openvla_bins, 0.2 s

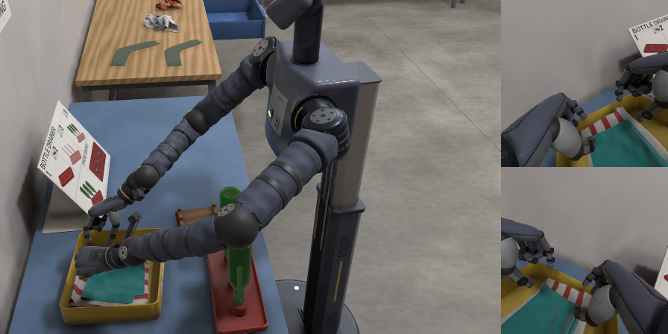R -434 207 1469, -18 96 19, -95 -13 -27, 24, tips 15 20 125, 15 74 125, 6 44 74, -10 41 66, -22 39 59. L -427 269 1384, -24 51 82, 97 21 16, 24, tips 15 -20 124, 15 -74 125, 6 -43 74, -10 -40 66, -21 -39 60. Base. Camera 1163, 2 -81 -58

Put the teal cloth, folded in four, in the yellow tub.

144 98 122 127 122 136 65 128 128 128 128 128 128 128 128 128 128 128 128 128 128 128 147 110 104 127 121 136 65 128 128 128 128 128 128 128 128 128 128 128 128 128 128 128 128 128 128
